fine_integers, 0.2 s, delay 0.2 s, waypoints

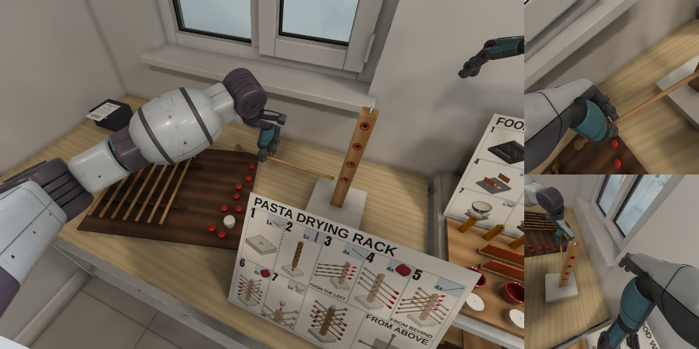R 706 -295 426, 1 0 -100, 78 63 1, 119, tips 21 -44 130, 30 160 131, 5 160 132. L 748 179 138, -20 3 -98, -97 16 20, 5, tips 21 -45 153, 33 -71 154, 9 -71 154. Base. Head 17 48. Camera 189 22 685, 64 19 -74, 29 -96 0
70569,-29525,42588,13501,28314,89,11900,2108,-4381,13034,2957,16005,13073,548,15990,13170,74764,17901,13750,19356,-22867,-2313,493,2073,-4543,15306,3279,-7072,15393,861,-7078,15393,0,0,0,2906,8350

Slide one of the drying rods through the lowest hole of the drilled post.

70569,-29501,42571,13336,28478,149,11900,2144,-4426,12985,2953,16001,13079,545,15991,13171,74721,16716,13309,19352,-22862,-2315,0,2122,-5849,14906,3167,-6402,15213,817,-6448,15115,-24,-7,0,2855,8355
